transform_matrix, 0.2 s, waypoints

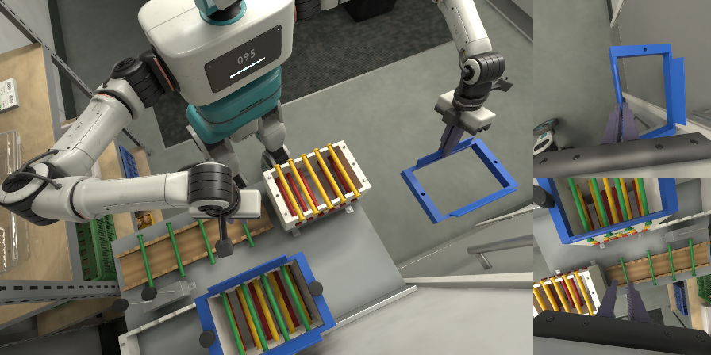R 415 -217 284, -4 3 -100, -57 -82 -1, 21. L 567 398 178, 34 -7 -94, 92 -19 34, 5. Base. Camera 589 -220 912, -33 18 -93, 56 82 -4
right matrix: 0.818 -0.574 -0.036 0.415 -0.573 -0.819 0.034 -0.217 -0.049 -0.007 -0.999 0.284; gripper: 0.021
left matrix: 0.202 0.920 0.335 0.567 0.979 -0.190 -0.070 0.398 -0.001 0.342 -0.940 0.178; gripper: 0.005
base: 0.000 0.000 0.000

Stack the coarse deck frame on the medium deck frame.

right matrix: 0.742 -0.669 -0.043 0.430 -0.668 -0.743 0.037 -0.267 -0.057 0.002 -0.998 0.291
left matrix: 0.202 0.917 0.344 0.567 0.979 -0.189 -0.071 0.398 0.000 0.351 -0.936 0.179; gripper: 0.000
